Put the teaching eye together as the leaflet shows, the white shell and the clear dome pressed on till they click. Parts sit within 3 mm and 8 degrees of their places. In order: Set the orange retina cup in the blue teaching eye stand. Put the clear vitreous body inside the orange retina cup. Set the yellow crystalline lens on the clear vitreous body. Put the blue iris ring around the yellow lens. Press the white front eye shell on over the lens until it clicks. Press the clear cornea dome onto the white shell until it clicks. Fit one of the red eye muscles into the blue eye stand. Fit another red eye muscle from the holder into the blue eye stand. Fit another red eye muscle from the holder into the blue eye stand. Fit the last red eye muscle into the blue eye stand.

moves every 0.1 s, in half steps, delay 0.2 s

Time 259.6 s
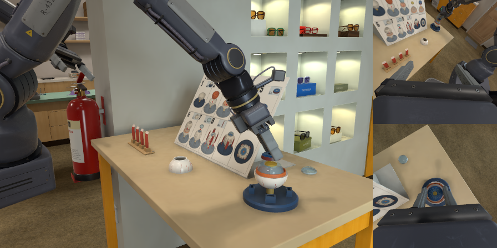C513 R552557411549587503506500400040e469453391 L416511498565557449459469414110e322433496

R496504501
hold
hold
hold
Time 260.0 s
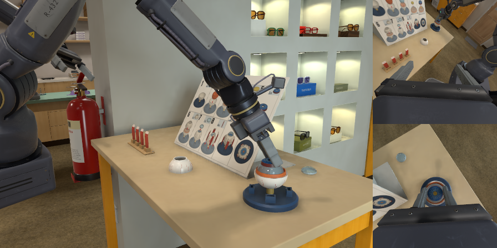C513 R551559411549587503506500400040e470453392 L416511498564557449459469414110e322433496

hold
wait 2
R498476500
R494456509500496500537
R478454537500486500500
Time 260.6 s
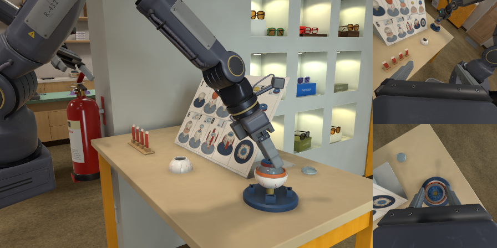C513 R551559411548587503506500400053e469453391 L416511498564557449459469414110e322433496

R462466568500474500500
R451486588500466500500
R445500598502460500500
R442510592502460500500
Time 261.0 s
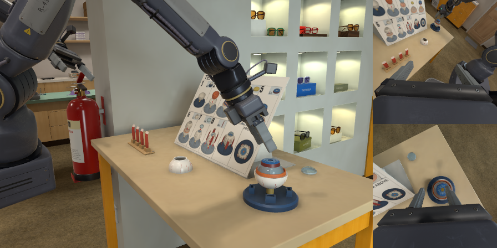C513 R546551421548587509520500402065e464448391 L416511498564557449459469414110e322433496

R436514585500462498500
R429518580500462500500
R422520573502462500500e499496516
R414524565502462500500e497496519
